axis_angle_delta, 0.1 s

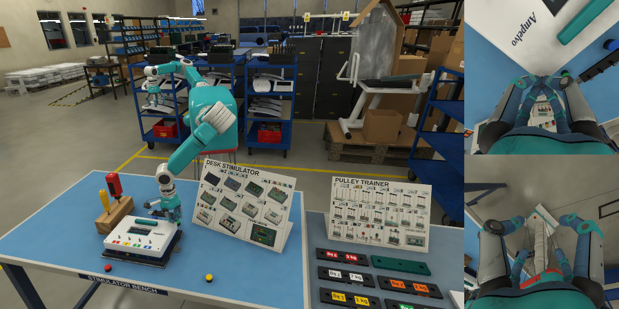R 359 -360 322, -1 0 -100, -100 -1 1, 72, tips 0 -43 123, 43 0 123, 0 43 123, -43 0 123. L 220 594 94, -1 -1 -100, 93 -36 0, 6, tips 0 10 123, 9 0 123, 0 -9 123, -10 0 123. Base. Camera 82 1439 800, -12 -88 -45, -99 15 -2

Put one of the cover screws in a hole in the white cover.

right gripper: 7.2; thumb: 0.0 0.0 -0.1; index: 0.0 0.0 -0.1; middle: 0.0 0.1 0.0; ring: 0.0 0.0 0.0
left position: 0.0 0.0 -0.4; gripper: 0.0; thumb: 0.0 -0.3 -0.2; index: -0.4 0.1 -0.2; middle: -0.1 0.3 -0.2; ring: 0.5 0.1 -0.2
base: 0.0 0.0 0.0
